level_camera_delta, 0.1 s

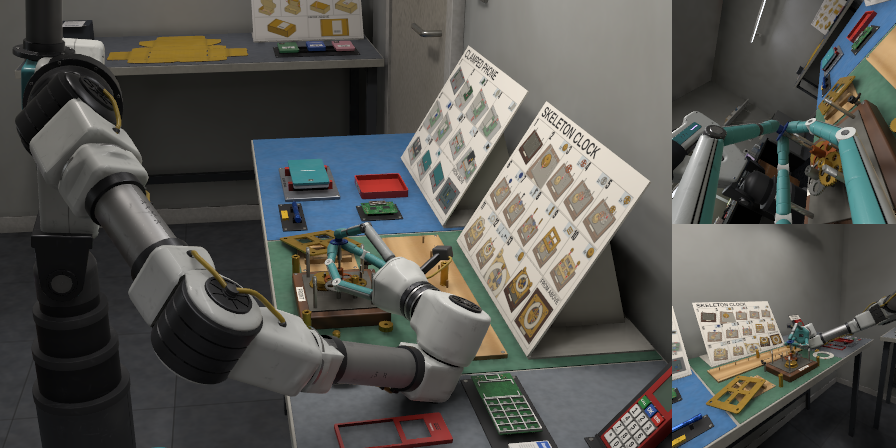R 4 575 1307, -52 -5 85, -1 100 5, 8, tips 0 -13 200, 8 5 199, -9 4 199. Camera 683, 0 38 92, 100 1 0

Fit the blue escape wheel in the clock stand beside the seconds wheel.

R498513499500500503492t500511496i493493497m506493497
